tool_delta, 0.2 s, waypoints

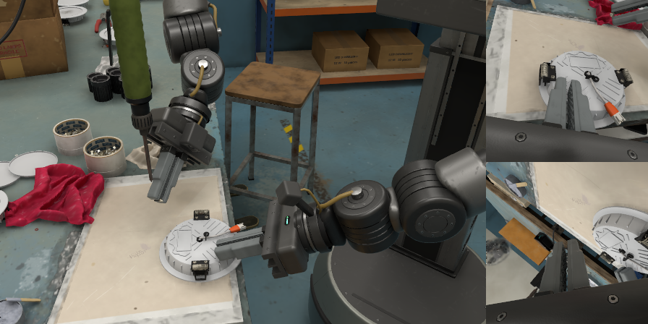R -129 457 572, -29 56 -77, 63 73 29, 4. L -27 504 501, -90 41 13, 14 1 99, 4. Camera 1327, 0 57 82, 100 0 0

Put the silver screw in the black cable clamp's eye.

R476510498522480423499 L495500502499499499503
